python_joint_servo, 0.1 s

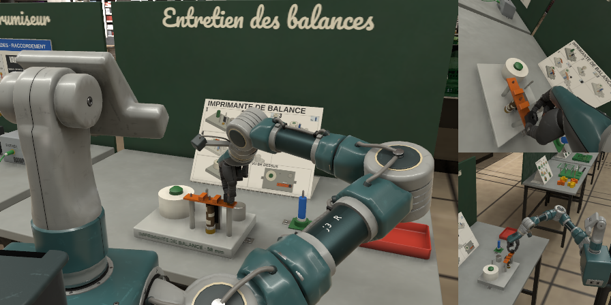R joints 118 49 -105 103 87 -60 37, 582 -118 144, 1 0 -100, 93 36 0, 12, tips 16 28 124, 15 66 125, 7 44 65, -10 41 58, -21 40 53. Torso joints 559. Base. Camera -319 -221 572, 94 11 -33, 11 -99 0
arm.servo_j([2.051, 0.848, -1.839, 1.798, 1.522, -1.054, 0.638])
arm.gripper.move(0.012)
arm.move_thumb(0.016, 0.028, 0.124)
arm.move_index(0.015, 0.066, 0.125)
arm.move_middle(0.007, 0.044, 0.065)
arm.move_ring(-0.010, 0.041, 0.058)
arm.move_little(-0.021, 0.040, 0.053)
torso.move(0.559)
base.move(0.000, 0.000, 0.000)

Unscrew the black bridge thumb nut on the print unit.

arm.servo_j([2.025, 0.869, -1.814, 1.751, 1.659, -1.001, 0.356])
arm.gripper.move(0.000)
arm.move_thumb(0.016, 0.029, 0.123)
arm.move_index(0.016, 0.064, 0.125)
arm.move_middle(0.007, 0.044, 0.067)
